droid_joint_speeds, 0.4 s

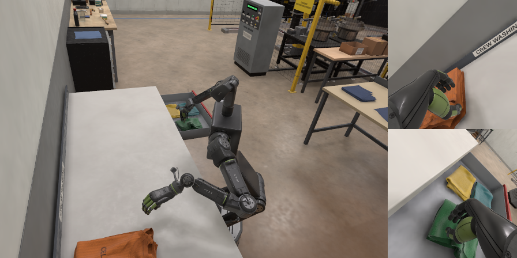R joints 82 92 -116 103 47 -52 92, 339 -553 760, -8 13 -99, 53 -84 -15, 17, tips 15 32 124, 21 63 125, 4 64 125, -13 63 122, -27 65 110. L joints -56 50 60 139 27 -61 53, 324 517 961, 35 23 -91, -75 -51 -42, 43, tips 15 -18 124, 21 -76 125, 4 -76 125, -12 -76 121, -28 -79 109. Torso joints 385. Base. Camera 90 1290 2001, 7 -81 -58, -99 -14 8

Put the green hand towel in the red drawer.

[-0.16, -0.17, -0.10, -0.13, -0.14, 0.20, 0.21, 0.86, 0.000, -0.003, -0.001, 0.000, 0.002, 0.000, -0.002, 0.003, 0.000, 0.000, 0.000, 0.000, 0.000, -0.003, 0.000, 0.00, 0.00, 0.00, 0.00, 0.00, 0.00, 0.00, 0.55, 0.000, 0.000, 0.000, 0.000, 0.000, 0.000, 0.000, 0.000, 0.000, 0.000, 0.000, 0.000, 0.000, 0.000, 0.000, 0.000, 0.000, 0.000, 0.000]
